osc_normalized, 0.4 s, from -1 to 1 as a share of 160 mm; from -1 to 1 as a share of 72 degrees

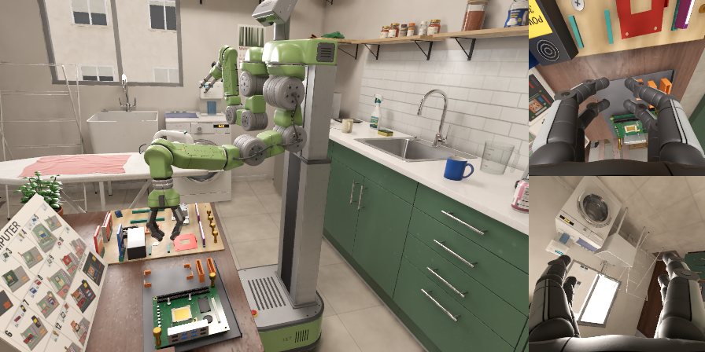R 221 -632 1254, 24 -75 -62, 74 56 -39, 126, tips 18 -74 147, 18 74 147, -18 74 147, -18 -74 147. L 500 360 860, -2 19 -98, -99 15 4, 21, tips 19 18 146, 18 -19 146, -18 -19 146, -18 19 146. Base. Camera 475 1273 1381, -28 -90 -34, -96 28 4

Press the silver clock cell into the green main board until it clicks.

[-0.001, -0.002, -0.001, 0.000, 0.000, 0.000, -1.00, 0.000, 0.000, 0.000, 0.000, 0.000, 0.000, 0.000, 0.000, 0.000, 0.000, 0.000, 0.000, 0.088, -0.266, -0.022, 0.013, -0.002, 0.520, 0.67, 0.000, 0.000, 0.000, 0.000, 0.000, 0.000, 0.000, 0.000, 0.000, 0.000, 0.000, 0.000, 0.000, 0.000, 0.000]
